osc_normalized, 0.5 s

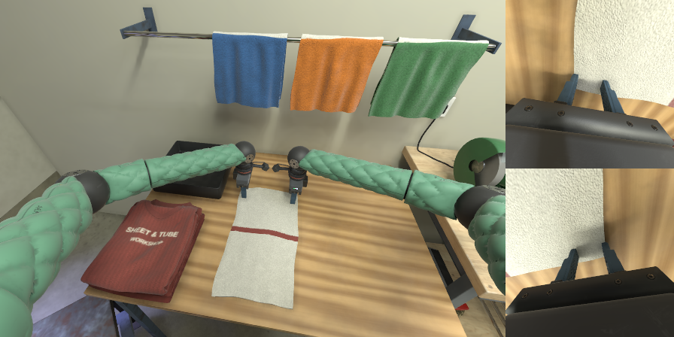R 802 -169 796, 0 0 -100, 99 -15 0, 44. L 833 34 796, 0 0 -100, -99 15 0, 42. Base. Head 0 41. Camera 150 -1 1533, 75 0 -66, 0 -100 0

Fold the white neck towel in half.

[-0.015, 0.000, 0.000, 0.000, 0.000, 0.000, 0.37, -0.015, 0.000, -0.005, 0.000, 0.000, 0.000, 0.36, 0.000, 0.000, 0.000, 0.000, 0.000]
